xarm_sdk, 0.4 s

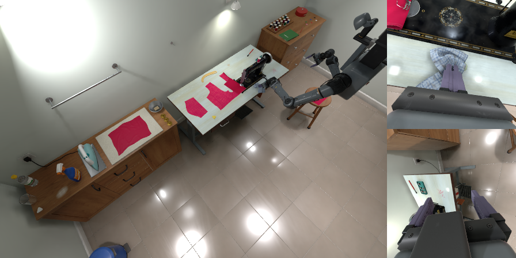R 430 -257 185, 53 0 -85, -85 -4 -53, 94. L 626 212 -19, 57 2 -82, 4 -100 0, 3. Base. Camera -65 1656 1604, 39 -28 -88, -62 -78 -3
right.set_servo_cartesian([430.1, -257.0, 184.7, -147.9, -1.3, -87.9])
right.set_gripper_position(850)
left.set_servo_cartesian([625.6, 211.6, -18.9, 179.9, -35.0, 2.6])
left.set_gripper_position(29)
base.move(0.0, 0.0, 0.0)

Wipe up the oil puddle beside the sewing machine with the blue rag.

right.set_servo_cartesian([429.6, -258.1, 185.1, -147.9, -1.3, -87.9])
left.set_servo_cartesian([647.1, 164.1, -22.8, 179.8, -34.4, -0.7])
left.set_gripper_position(0)
base.move(-0.1, -0.1, 0.0)
